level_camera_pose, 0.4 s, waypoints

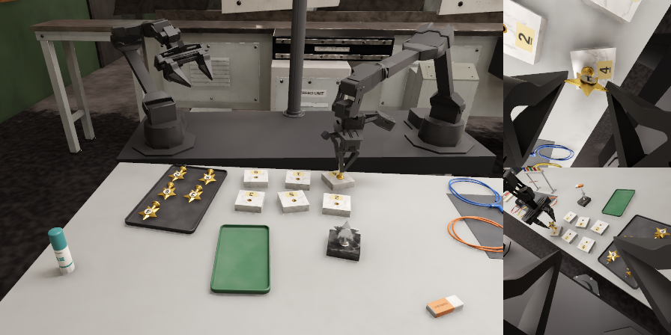R -139 271 957, 56 55 -61, -77 8 -63, 66. L 234 460 843, 0 100 -1, 3 1 100, 49. Camera 526, 0 49 87, 100 0 0
R465568489556555439423508437066 L558615461500600499503501600049

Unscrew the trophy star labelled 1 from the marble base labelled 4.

L558615461500600499455501589066
